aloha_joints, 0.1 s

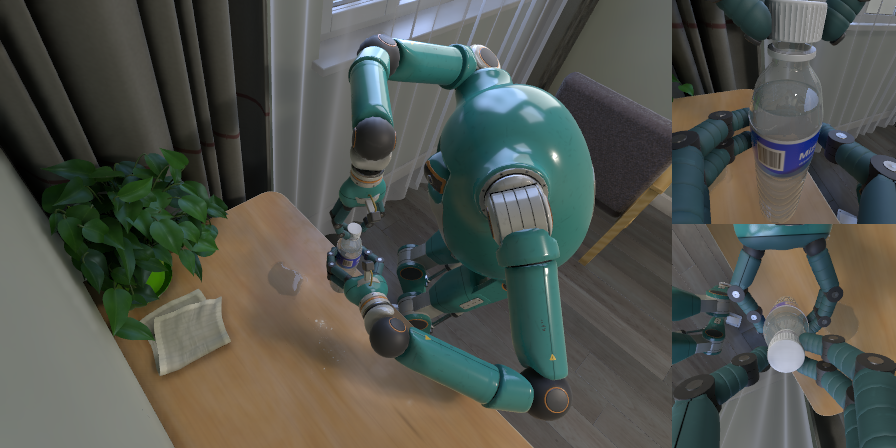R joints 136 4 -74 69 106 -91 73, 352 231 228, -1 1 -100, 93 36 0, 20, tips 0 -19 145, 12 20 146, -12 17 146. L joints -4 52 23 126 -55 59 -159, 353 238 143, 34 -91 -24, -94 -35 0, 49, tips 0 34 145, 12 -31 146, -12 -33 146. Torso joints 398. Camera 421 781 892, -3 -64 -77, -99 -8 11
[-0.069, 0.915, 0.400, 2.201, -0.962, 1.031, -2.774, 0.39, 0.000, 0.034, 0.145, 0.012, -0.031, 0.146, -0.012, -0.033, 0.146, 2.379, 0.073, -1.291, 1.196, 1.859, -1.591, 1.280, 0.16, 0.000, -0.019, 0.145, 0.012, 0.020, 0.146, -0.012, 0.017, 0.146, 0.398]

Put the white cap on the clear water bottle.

[-0.070, 0.919, 0.402, 2.201, -0.962, 1.030, -2.771, 0.27, 0.000, 0.013, 0.139, 0.012, -0.016, 0.142, -0.012, -0.016, 0.143, 2.414, 0.075, -1.335, 1.190, 1.910, -1.561, 1.766, 0.04, 0.000, -0.003, 0.139, 0.012, 0.005, 0.141, -0.012, 0.010, 0.144, 0.397]
